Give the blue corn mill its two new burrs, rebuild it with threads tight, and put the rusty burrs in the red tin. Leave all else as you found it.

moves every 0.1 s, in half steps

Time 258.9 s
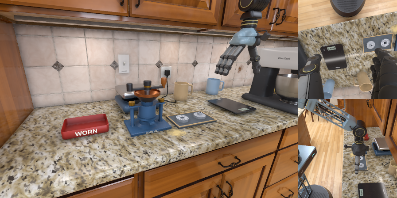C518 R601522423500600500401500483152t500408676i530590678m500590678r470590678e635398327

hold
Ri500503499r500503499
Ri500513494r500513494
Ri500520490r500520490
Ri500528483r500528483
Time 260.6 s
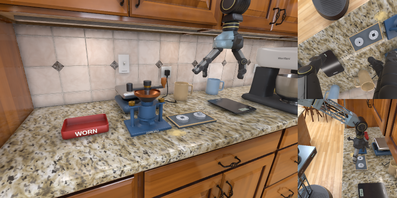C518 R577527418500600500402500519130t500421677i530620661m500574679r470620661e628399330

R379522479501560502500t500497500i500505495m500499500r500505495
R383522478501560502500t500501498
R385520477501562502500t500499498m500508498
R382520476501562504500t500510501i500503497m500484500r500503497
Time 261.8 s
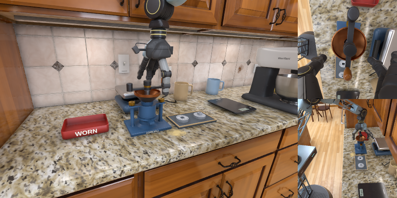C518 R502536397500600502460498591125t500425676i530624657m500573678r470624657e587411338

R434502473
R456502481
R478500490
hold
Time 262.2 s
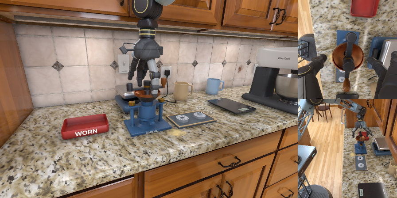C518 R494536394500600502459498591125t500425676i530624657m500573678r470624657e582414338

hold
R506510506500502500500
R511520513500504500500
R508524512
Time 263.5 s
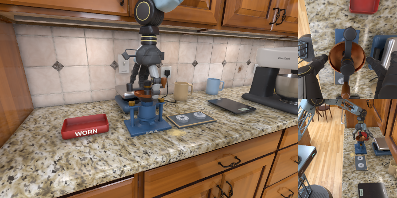C518 R495541396499600502461498592114t500431676i530624657m500568678r470624657e581415340

Rt500501501m500494501
Rt500511502i500495504m500479501r500495504
Rt500525500i500493506m500459496r500493506
Rt500536498i500492506m500448491r500492506
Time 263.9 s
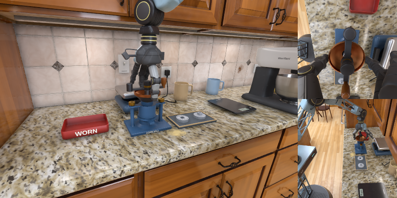C518 R495541396499600502461498592104t500434677i530621660m500561679r470621660e581415340

Ri500492506r500492506
R501502497t500538496i500492506m500448489r500492506
R504502494t500533497i500492505m500452491r500492505
R509502489t500529498i500492505m500457494r500492505
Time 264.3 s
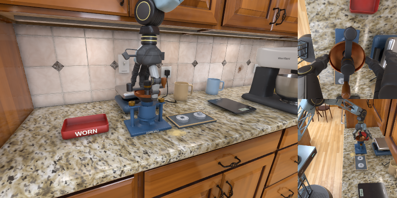C518 R496541395499600502461498592102t500435676i530611667m500561678r470611667e581415339

R513502483t500525499i500492505m500462495r500492505
R516502478t500520499i500492505m500466497r500492505
R521502474t500516500i500492505m500467498r500492505
R522502472t500512500i500492504m500465499r500492504
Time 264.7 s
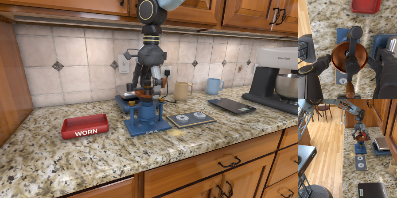C518 R497541393498600504461496592103t500443676i530601673m500569677r470601673e583413337

R522504472t500516499m500456497
R516504473t500519498m500447495
R513508477t500523497i500498501m500437492r500498501
R510508480t500523496m500433490
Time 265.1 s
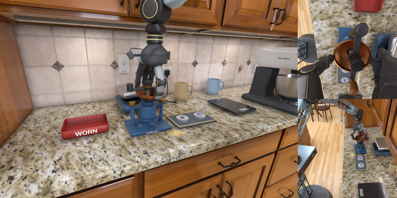C518 R500541391498600505461495592101t500449676i530596676m500573676r470596676e585411335

Rt500524496m500432490
Ri500499500r500499500
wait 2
R509508482
R510508480
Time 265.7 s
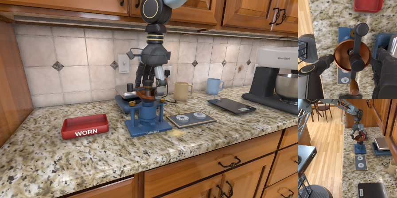C518 R500541391498600505461495592101t500449677i530594676m500573676r470594676e585410334

R513508475492500496500
R517510469
R518510467490498495500
R519510468
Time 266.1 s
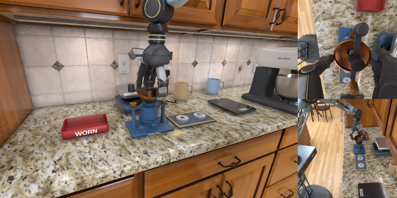C518 R502541388498600504462496592101t500449677i530594676m500573676r470594676e586409333

R520512470
R518510471
R518510471
R513510477
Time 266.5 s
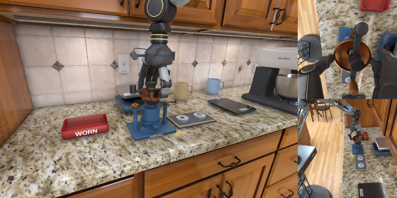C518 R504541385498600503461496592101t500449677i530594676m500573676r470594676e588408331

R511510482
hold
hold
R505510490t500512499m500464501
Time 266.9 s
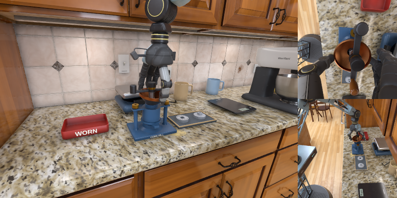C518 R504541384498600503461496592101t500449677i530594676m500573676r470594676e588408331

R499510498t500501500m500500501
R490510508t500499500
R482508516m500499500
R481502519t500498500m500499500
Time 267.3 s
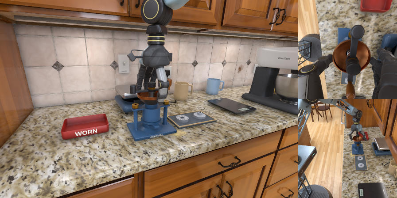C518 R501542386500600501461499592106t500446677i530594676m500575676r470594676e585410334

R485498518t500499501
R492500513t500501501m500503500
R493500511
R496494506t500506501m500502500
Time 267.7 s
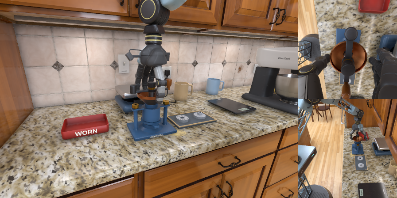C518 R500541388500600500461500592115t500439677i530594676m500577676r470594676e584412336

R497486503t500509501
R499476503t500510501
R499470504t500510500
R499478503t500509500
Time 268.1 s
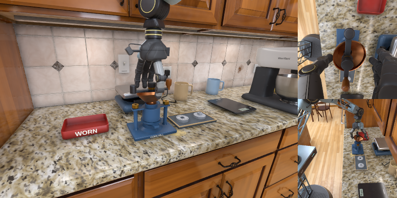C518 R500537389500600500461500592109t500445678i530594676m500577676r470594676e585411335

hold
hold
R501498502
R501496502t500480498i500530481m500493502r500530481
R501492502500506500500t500478498m500489502
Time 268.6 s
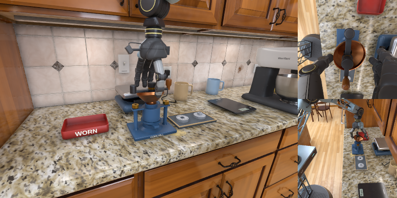C518 R500536388500600500461500592109t500444678i530600674m500576676r470600674e585410334

R501484502500510500500t500479498m500486502
R501478497500514500500m500487501
R501476497500518500500t500492499m500488500
R501474496500522500500m500489500
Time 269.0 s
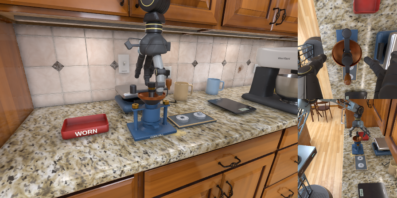C518 R500532388500600500470500595114t500423676i530624658m500560678r470624658e586409332

R503472495500526500500m500489500
R505468490500532500500t500499500m500488500
R506466487500536500500m500488500
R506468485500538500500m500488500
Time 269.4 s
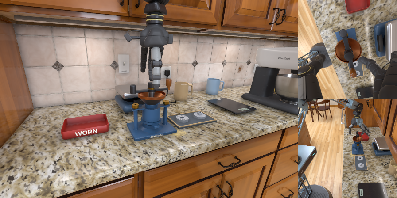C518 R501526387500600501493499600103t500420676i530624657m500546678r470624657e587406328

R505470484500540500500m500488500
R509470482500540500500m500488500
R508472480500538500500t500519501i500498502m500489498r500498502
R508476480500536500500t500511500i500501499m500499500r500501499
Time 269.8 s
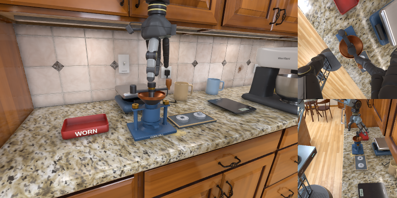C518 R502519383500600501522499598087t500422676i530624657m500533678r470624657e589403322

R507480483498534501500t500512499m500499500
R507484483498530501500t500508499i500501499r500501499
R508486485499526498500t500509499
R506488487499520498500t500511500
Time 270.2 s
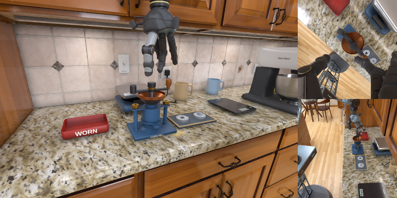C518 R503516379500600501544500590072t500436676i530625657m500532678r470625657e591401318

R503490491500516500500t500512500
R502494499500512500500t500512500
R498496507500512500500t500512500
R494500513500516500500t500512500
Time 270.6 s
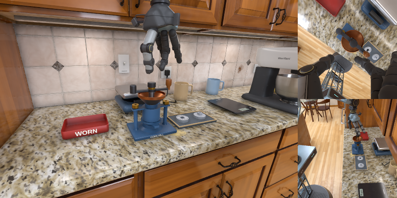C518 R504514379500600501553500585059t500449676i530625657m500532678r470625657e591401317

R494504515500520500500t500512500
R494506519500524500500t500512500
R491508524500526500500t500505499i500499501m500492498r500499501
R490512527500528500500t500516496i500495505m500473491r500495505
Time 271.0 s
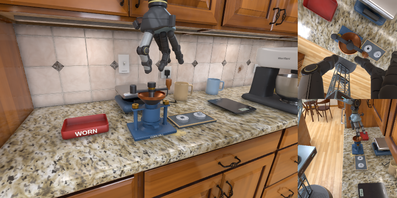C518 R502515383500600501567499575046t500461676i530625657m500530677r470625657e588403319

R489514525500528500500t500501500i500500499m500501501r500500499
R490514520500526500500t500503501i500501499r500501499
R492516520500522500500e489510518
R496516514501516502500e494508515
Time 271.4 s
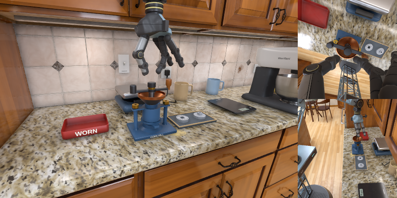C518 R500519387501600500579499561040t500466675i530624657m500529678r470624657e584405322

R499514509501512502500
R498508501m500501500
hold
hold
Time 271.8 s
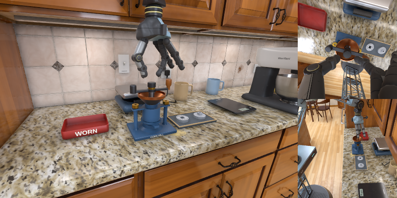C518 R499521389500600500583500556042t500466676i530625657m500531678r470625657e584406323

hold
R502512499
R504526499
R504536499
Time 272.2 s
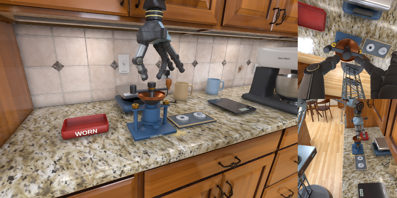C518 R500524388500600500582500557042t500466676i530625657m500531678r470625657e583406323

R501538497
R499532498
R500522500
hold
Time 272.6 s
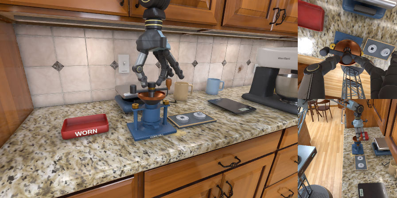C518 R500530388500600500582500557042t500466676i530625657m500531678r470625657e581408325

R502502499
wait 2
Rt500502500m500498500
Rt500505500m500494500
Rt500508500
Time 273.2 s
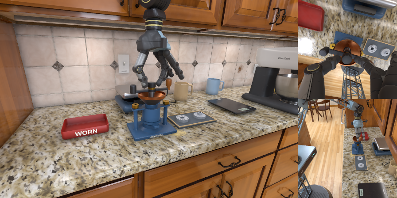C518 R500530388500600500582500557038t500468676i530625657m500530678r470625657e581408325

Rt500505500m500494500
Rt500505500m500494500
Rt500503499i500499501m500494498r500499501
Rt500513495i500495505m500480492r500495505
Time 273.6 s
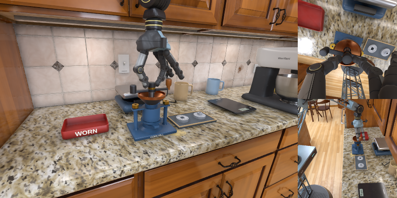C518 R500530388500600500582500557028t500472676i530624657m500524678r470624657e581408325

Rt500524490i500493506m500465483r500493506
R500500500500494500500t500527488i500493506m500462480r500493506
R501498502500466500500t500528488i500492506m500460479r500492506
R503496501500438500500i500492506r500492506
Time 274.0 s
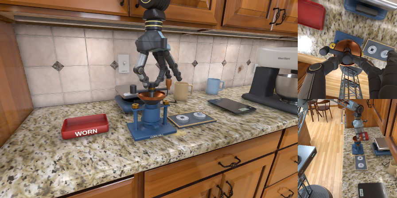C518 R500531388500600500577500564024t500474675i530617664m500522677r470617664e582408326

R503496501500422500500t500528488i500492506m500459479r500492506
R502498499500418500500i500492505r500492505
R502498499500418500500i500493505r500493505
R502496499500418500500
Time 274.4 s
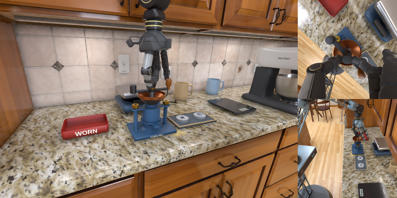C518 R500531388500600500528500596024t500474675i530607671m500522677r470607671e584408329

R502496499500418500500i500496502m500460479r500496502
R502498499500418500500t500527489i500501499r500501499
R502498499500420500500
R502498499500426500500t500526489i500498501m500461480r500498501
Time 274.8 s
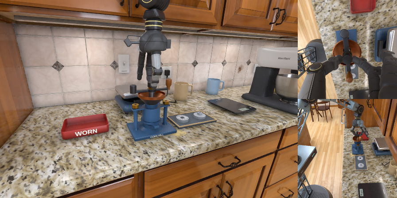C518 R500530388500600500469500595024t500475675i530606671m500522677r470606671e587409333

R502498499500452500500
hold
hold
Ri500498501r500498501
Rt500520493m500470487
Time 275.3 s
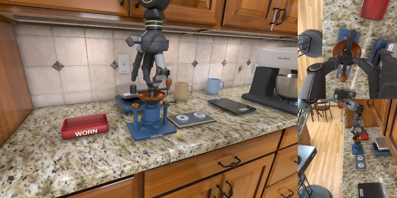C518 R499530388500600500449500586024t500475675i530601674m500522677r470601674e588409335

Rt500507498i500499500m500489497r500499500
Rt500499500i500501499m500500501r500501499
R502498499m500500499
Rm500500499
Rt500499500i500501500m500500499r500501500
Rt500497500m500501500
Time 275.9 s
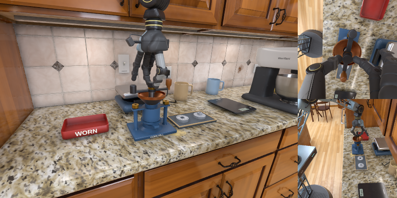C518 R500530388500600500450500586030t500472675i530603673m500526678r470603673e589409335

Rt500496500m500502500
hold
Rt500500499
R500498500t500501500i500510494m500502500r500510494
R497488505508500504500t500500501i500513491m500502500r500513491
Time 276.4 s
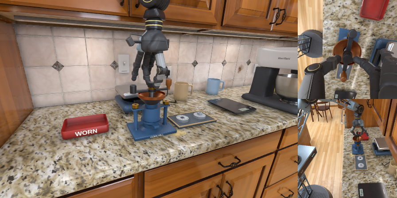C518 R500530388500600500450500587034t500470675i530605672m500527678r470605672e589409335

R495478510516498510500t500499501i500516488r500516488
R504480520521498512500
R515486531520500510500i500510492r500510492
R511496540513502506500
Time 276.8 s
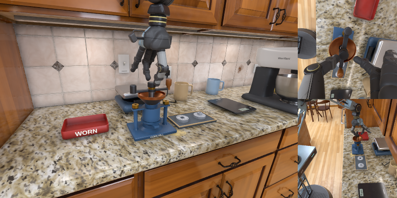C518 R500527392493599512450486585041t500465677i530616665m500529678r470616665e592405329

R500500544t500505499i500509493r500509493
R482502542i500505496r500505496
R468504532t500507498i500502498r500502498
R458504514t500506498
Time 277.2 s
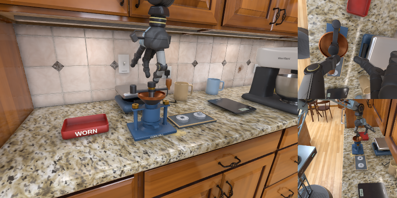C518 R499526400492599514450484585038t500467676i530623659m500529678r470623659e591407333

R454502496t500505499
R460500480
R473500471t500499501i500501499r500501499
R488500464t500497501
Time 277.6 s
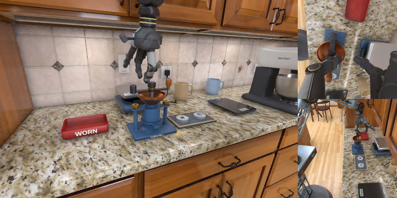C518 R490527397492599514450484585034t500472675i530623659m500529678r470623658e586410333

R501498460t500496501i500501499r500501499
R519498462t500494501i500501499r500501499
R532498470t500493502
R542502486t500492502
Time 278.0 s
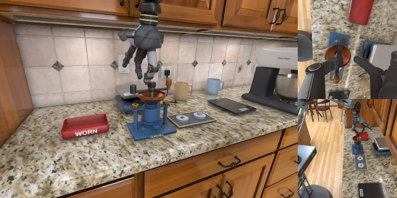C518 R492526390491599515451483585034t500472675i530624657m500529678r470624657e588406328

R547504503t500493502
R543502522t500494501
R532504534500498500500t500496501
R516504541
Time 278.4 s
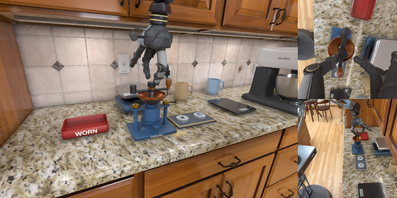C518 R500526392491599514450483585042t500464676i530624657m500529678r470624657e593404327

R502504544t500501500
R484504541t500503500
R470504531t500505500e480520530
R458504514t500507499e478520522
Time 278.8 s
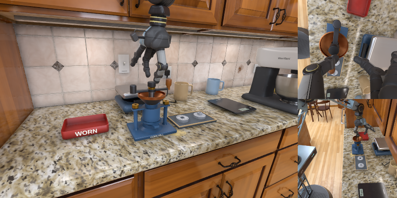C518 R499525400492599514450484585043t500462677i530624657m500529678r470624657e591407333

R453506497t500506499e475516513
R452504476t500504499
R468500466t500501500
R490498463
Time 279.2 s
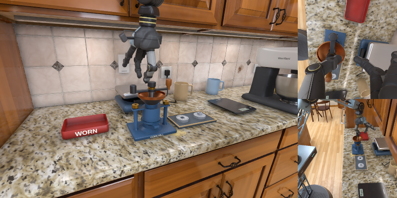C518 R490526397492599514450483585034t500472675i530624657m500529678r470624657e586409333

R504500461t500498501
R520500464t500496501
R531498473t500494501
R542502488t500493502
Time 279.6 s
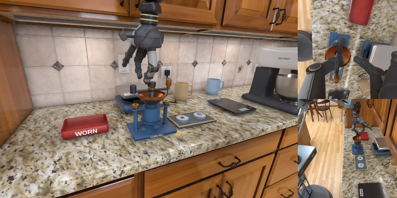C518 R492526390491598515450482585033t500473675i530624657m500529678r470624657e589406329

R547504503t500493502
R543502522t500493502
R533504535
R516504543
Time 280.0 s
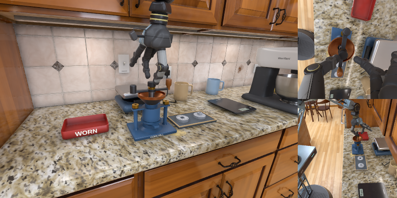C518 R500525392491599514450483585041t500465677i530624657m500529678r470624657e593404328

R502504544
R484504541t500502500
R471506533t500505499
R458506518t500507499
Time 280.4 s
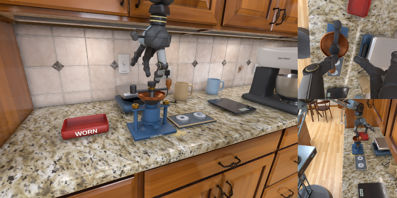C518 R499525400492599514450484585044t500462677i530624657m500529678r470624657e591407333

R451508499t500507499
R452506476t500505499
R468502466t500502500
R490498463
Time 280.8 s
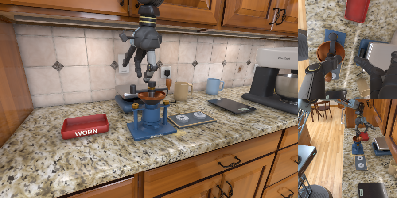C518 R490526397492599514450483585034t500472675i530624657m500529678r470624657e586409333

R504500461t500498501
R520500464t500496501
R531498473497500499500t500494501
R540504489492500494500t500492501
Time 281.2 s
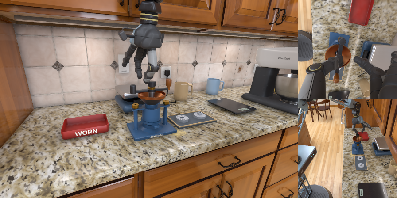C518 R492525390491599514450483585032t500473675i530624657m500529678r470624657e589406328

R544510504484500490500t500492502
R535516503479500488500t500493501
R522524497479500488500t500495501
R509518495487500492500t500497501
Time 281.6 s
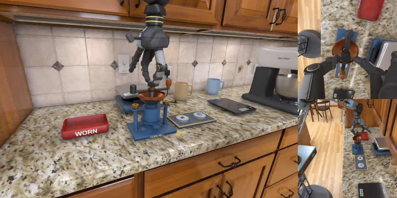C518 R499528389499600502450497586040t500466676i530624657m500529678r470624657e589408333

Rt500501500
R501498497t500503500
hold
R500500500503500501500
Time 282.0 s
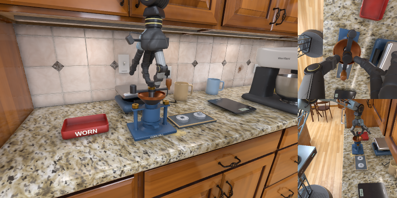C518 R499529388500600500450500586039t500467676i530624657m500529678r470624657e589409334

R497490505508500506500
R497480509516500510500
R506482519520500510500
R516488530518500511500
